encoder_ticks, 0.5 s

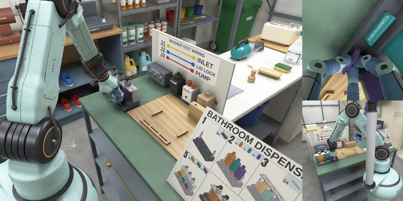R joints -31 30 117 -50 27 87, 457 185 47, 33 -17 -93, 92 -18 36, 2, tips 0 -11 147, 6 5 146, -6 5 147. Torso joints 319. Base. Camera -121 -491 679, 63 51 -59, 63 -78 1
1696,2385,3374,1482,2355,3042,2,0,-11,147,6,5,146,-6,5,147,319,0,0,2048

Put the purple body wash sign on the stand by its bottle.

1727,2382,3389,1459,2287,3058,0,0,-4,144,2,1,144,-1,1,144,319,0,0,2048
